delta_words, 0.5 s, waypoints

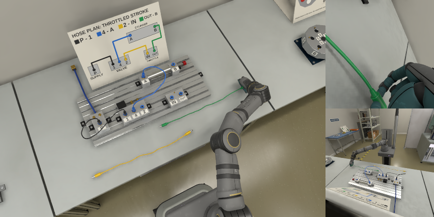R 455 1184 607, 26 95 16, -41 -4 91, 2, tips 15 28 90, 17 48 91, 6 37 53. Camera 2048, 4 92 38, 100 -4 0

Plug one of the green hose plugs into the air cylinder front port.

R left 51 up 42 away 9 tipaway 2 cw 10 tipleft 20 close 2t501506498i500493496m500500500
